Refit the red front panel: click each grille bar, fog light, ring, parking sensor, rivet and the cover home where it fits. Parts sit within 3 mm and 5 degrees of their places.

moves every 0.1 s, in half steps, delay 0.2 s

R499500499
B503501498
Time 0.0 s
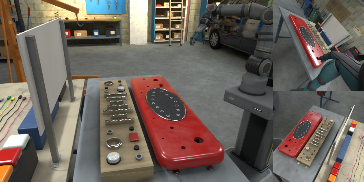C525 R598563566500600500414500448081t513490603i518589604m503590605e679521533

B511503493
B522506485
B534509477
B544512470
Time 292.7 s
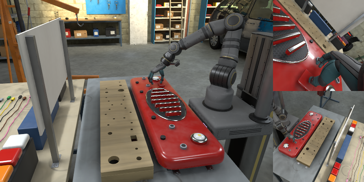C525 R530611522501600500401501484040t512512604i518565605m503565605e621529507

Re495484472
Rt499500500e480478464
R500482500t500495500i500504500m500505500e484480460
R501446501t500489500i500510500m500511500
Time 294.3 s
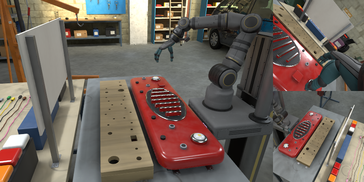C525 R540578524500600500401500484071t513498604i518581605m503581605e634528493

hold
hold
hold
hold
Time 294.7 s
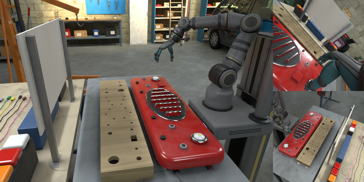C525 R540578524500600500401500484071t513498604i518581605m503581605e634528493

hold
hold
hold
hold
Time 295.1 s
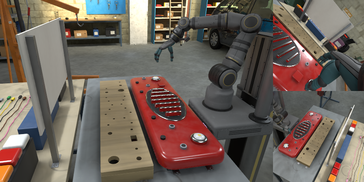C525 R540578524500600500401500484071t513498604i518581605m503581605e634528493

done
